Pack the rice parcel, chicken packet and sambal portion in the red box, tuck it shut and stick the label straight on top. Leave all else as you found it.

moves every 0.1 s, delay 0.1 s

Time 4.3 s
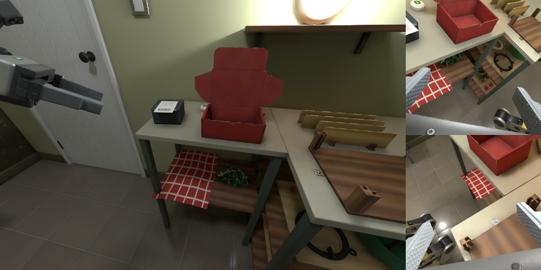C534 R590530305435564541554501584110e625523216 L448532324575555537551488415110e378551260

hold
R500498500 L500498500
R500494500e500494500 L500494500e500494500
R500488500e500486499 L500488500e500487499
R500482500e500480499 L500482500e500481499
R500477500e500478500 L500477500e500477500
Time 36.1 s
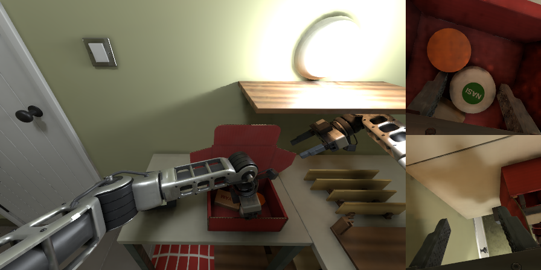C534 R586591357425566504495500400063e605556286 L539624317527596501503500400067e455571294

L500499500
Le500503498
L499494500
L498485500
L498474500
L498464499499500500500
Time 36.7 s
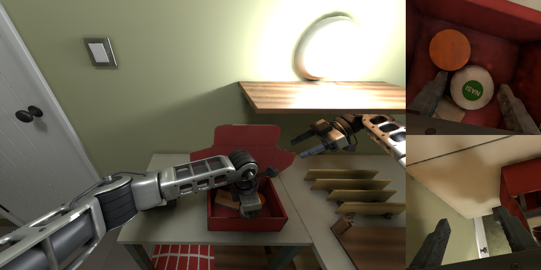C534 R586592357425566504495500400063e605556286 L538621317527596501503500400067e455571294

L497460495495502493500
L496462487489507481500
L489467485487509470500
L478473491489507463500
L467478498494503461500e441544464
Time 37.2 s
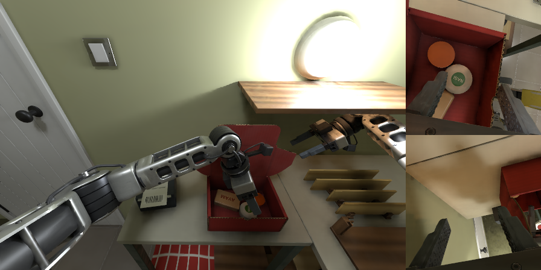C534 R586592357425566504495500400063e605556286 L535601312550585486494488401067e442571295

L460483503499498463500
L457483506503492465500
L457477508506487465500
L462468509504482465500
L471460512500478464500
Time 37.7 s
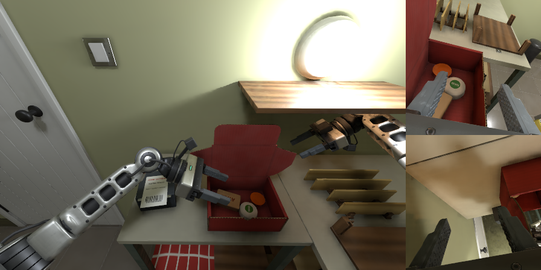C534 R586591357425566504495500400063e605556286 L514588314594533492494494400067e413591270

L479457516494476464500
L484458520487476464500
L483462524481478465500
L478468527477479466500
L473476527475481468500
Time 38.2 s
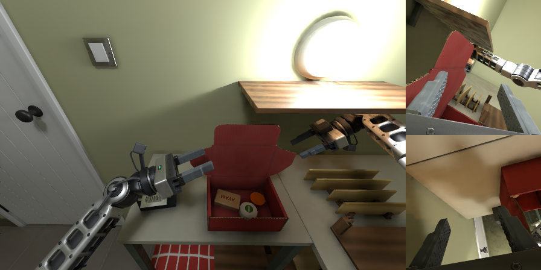C534 R586591357425566504495500400063e605556286 L502566323590473535527470408067e417605246

L469483525474483470500
L470488521474486472500
L473491516475490475500
L474496517473492477500
L475506525468492477500
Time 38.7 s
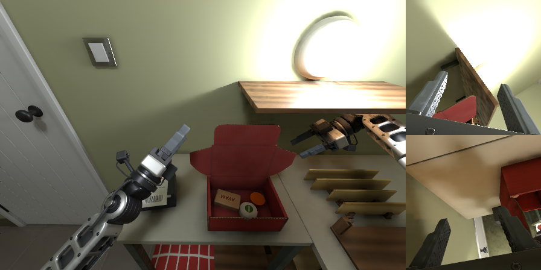C534 R586591357425566504495500400063e605556286 L487556336554460574518419444067e410602245

L479515533464492478500
L485523537462492481500
L491528538461493485500
L498529536461495489500
L504528530460498492500
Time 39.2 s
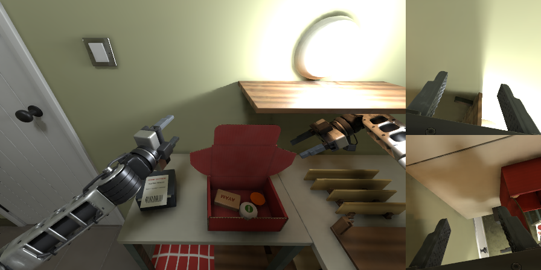C534 R586591357425566504495500400063e605556286 L477565353533503594486401508067e403589264

L507529523459500495500
L507531517459504497500
L506533513458508497500
L504530510460511494500
L502525507466512489500
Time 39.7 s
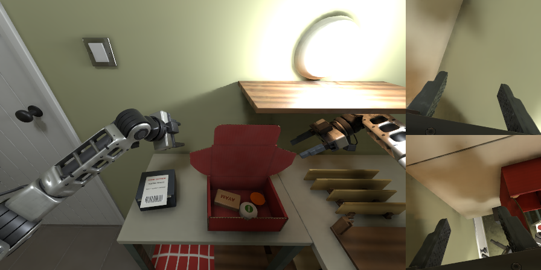C534 R586591357425566504495500400063e605556286 L479582366538566565480437575067e410573285

L500520504470512485500
L500509493474513482500
L501497483478514480500
L500492480484512484500
L499491482490508490500
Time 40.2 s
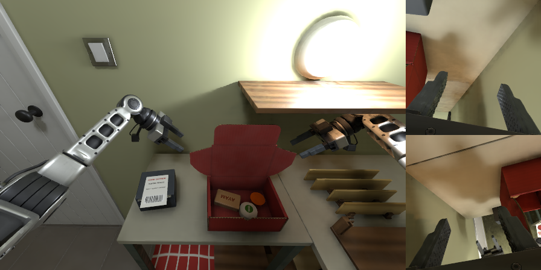C534 R586591357425566504495500400063e605556286 L480589364568572511494491599067e420567292

L500494489495504495500
hold
hold
hold
hold
B496500500
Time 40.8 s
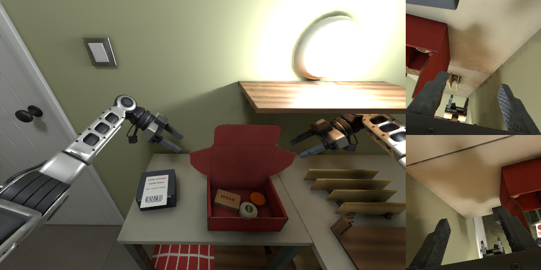C534 R586591357425566504495500400063e605556286 L480586360575566499502500600067e420567293

B483500499
B468500499
B458500499
B459500499
B470500499
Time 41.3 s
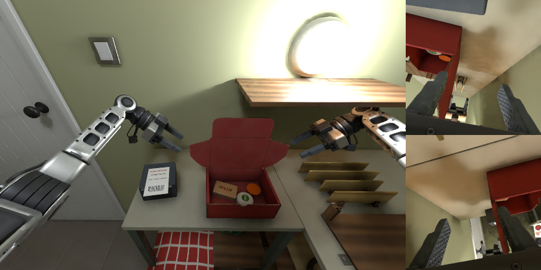C534 R586591357425566504495500400063e605556286 L480586360575566499502500600067e420567293

B486500500
hold
hold
hold
hold
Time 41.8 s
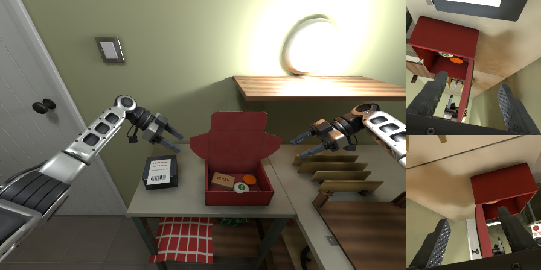C534 R586591357425566504495500400063e605556286 L480587360575566499501500600067e420567292

hold
hold
R492500501500499500470 L510503500500500500467
R482500502500498500500 L520506500
R473501503500498500500 L525509500
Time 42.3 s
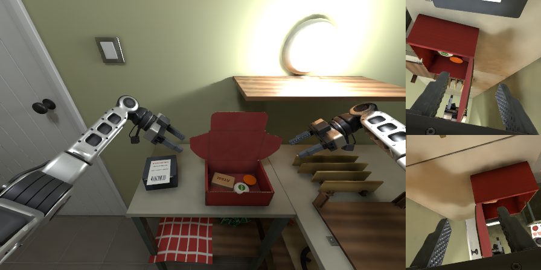C534 R583591357425566503496500400046e605556286 L483587360575566499502500600047e421567293

R468501503500498500500 L526509499
R469500502500498500500 L525508499
R473500501 L521506500
R477499501 L512504500
R481499500
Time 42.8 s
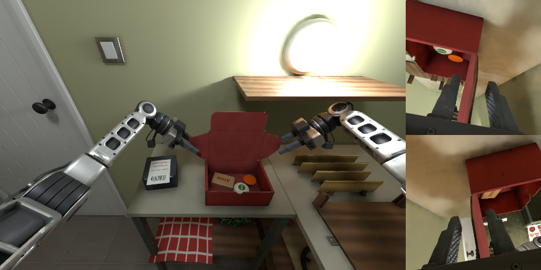C534 R567592358425566501499500400033e603560286 L496591359575566498502500600034e428569294

R489500500 L500500500
hold
hold
hold
hold
R500500500500500500466 L500500500500500500466
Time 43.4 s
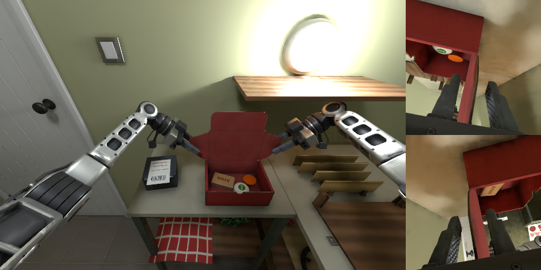C534 R563591358425566501499500400033e603561286 L496591359575566499502500600034e429570294

hold
hold
hold
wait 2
R500500499500504500500 L500500499500495500500
R500500496500512500500 L500500496500487500500
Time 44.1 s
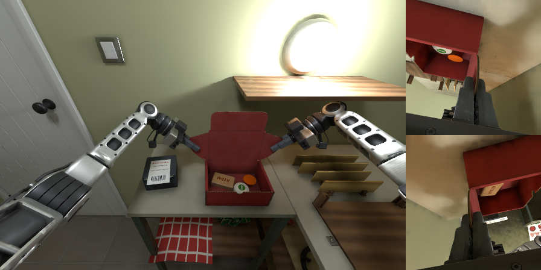C534 R563591358425566502498500400002e604561285 L496591359575566499501500600002e428571293

R500500494500518500500e526504469 L501500494500482500500
R499500493500520500500e526500468 L501500493500481500500
R499500493500519500500 L502500493500481500500
R499500494500519500500 L502500494500481500500
R498500494500519500500 L503500494499481500500
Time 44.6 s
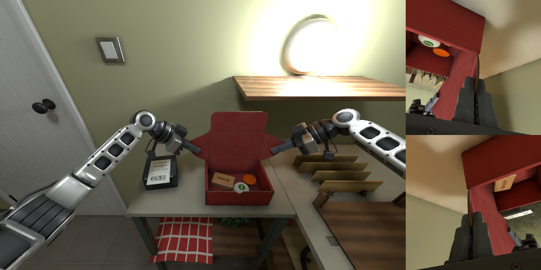C534 R563591356429566524468500405002e614562271 L496591356572566523470499596002e420578286

R497500494500519500500 L503500494500481500500
R497501494500519500500 L503500494500481500500
R497501494500519500500 L504501494500481500500
R496501495500519500500 L504501495500481500500
R496501495500519500500 L505501495500481500500
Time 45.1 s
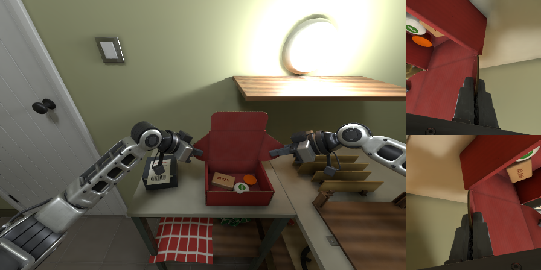C534 R561591352442565549436501423002e622557259 L498591353559565548438499578002e418584280

R496501495500519500500 L505501496500481500500
R495502495500519500500 L505501496501481500500
R494502495501519500500 L506502496501481499500
R494502495502519501500 L506501496502481499500
R494503496502519501500 L506502496503481499500
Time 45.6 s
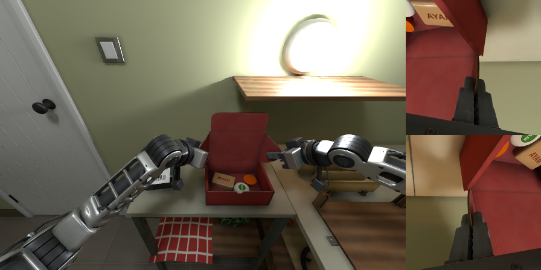C534 R559592350464563569412502452002e623556256 L501592350538563568413498550002e427591278

R494503497503518501500 L506502496503481499500
R494503497503518501500 L506502496504482499500
R493503497504519502500 L506503497505482498500
R493504497505519502500 L507503497506482497500
R494504497507519503500 L507503496507482497500e524503495
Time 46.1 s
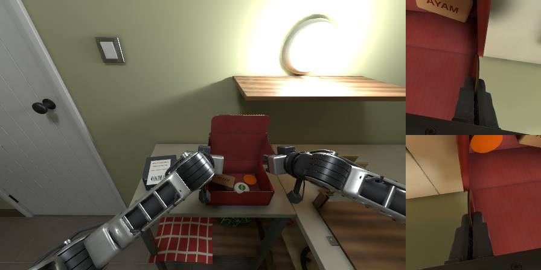C534 R555592347491557582401502488002e618568259 L504592348511556582401498515002e441595275

R496505497509514503500 L505505495509486498500
R498507495512506501500 L502506494512494499500
R500508494514502500500e501509484 L500508494514499499500
R500509493515501500500e502507483 L500508494515500500500
R500509494515500499500e500509482 L500509494515500500500
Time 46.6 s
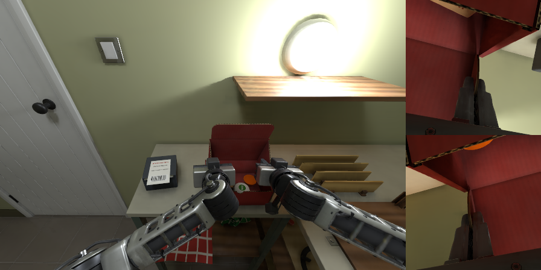C534 R553595345506538592400497508002e611580257 L506595346496538593400502495002e445599270

R501509495515500499500e497511483 L500509494515500500500
R501509495515500500500e495512485 L500509495515500500500
R501509496515501500500e493512487 L500510496515500500500
R500508497511501499500 L500508497512500500500
R500504498504500499500 L500504498
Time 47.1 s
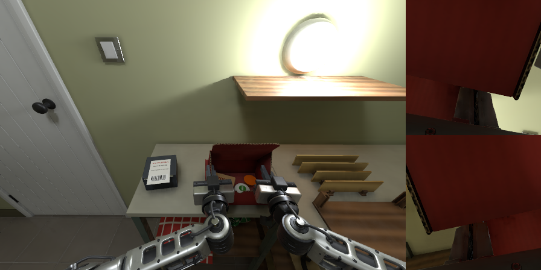C534 R553600342506508600400495507002e609586248 L506600343496508600400504496002e440602265

R500501499500500500500
hold
hold
R500501500499500500540
R500501500499500500540
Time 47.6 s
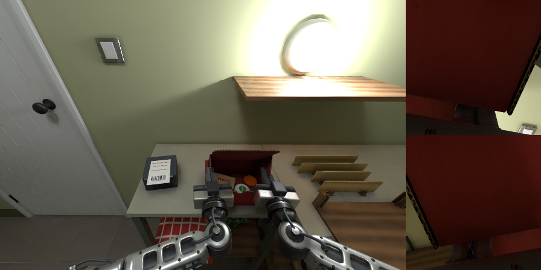C534 R553601342506503600400495507002e608587247 L506601342496503600400504496002e440602264

R500500500499500500534
hold
R500499495
R499499485
R500499472499500497500
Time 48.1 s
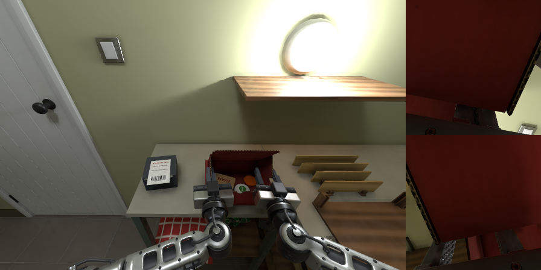C534 R553601340506504600400495506044e609587246 L506601342496503600400504496002e440602264

R503498460498499493500
R514497468496496487500
R530496492494494479500
R536490514491491474500
R530480525489489473500
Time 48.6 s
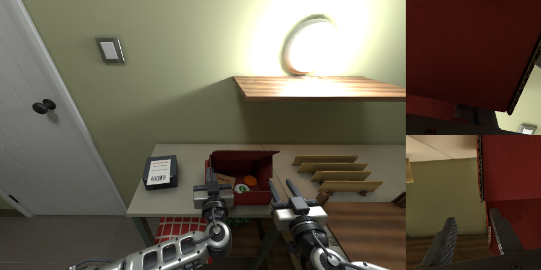C534 R562599328501511599402521498044e619574240 L506601342496503600400504496002e440602264

R519471527489488476500
R508467524488487480500
R502466520488488482500
R497468517490489484500
R493470514490489485500
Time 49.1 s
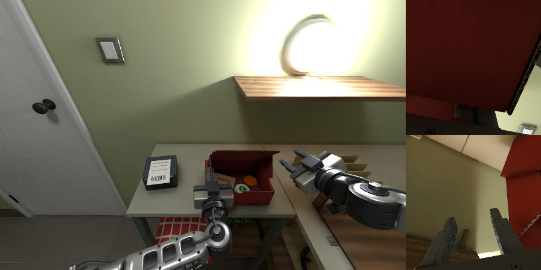C534 R569583341488535593422555469044e628545244 L506601342496503600400504496002e440602264

R489471513490490485500
R480471511489489482500
R470473507487487479500
R460479500487487478500
R454485494489488478500e462514567
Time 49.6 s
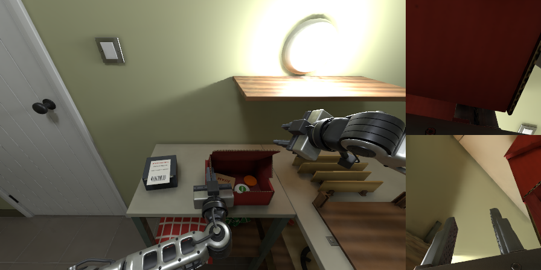C534 R557566347484558580453567442044e623553258 L506601342496503600400504496002e440602264

R451491490491490478500e457503565
R453495487491491478500
R462499485492492479500
R473503484493493482500e471481530
R487509482494495490500e490480512
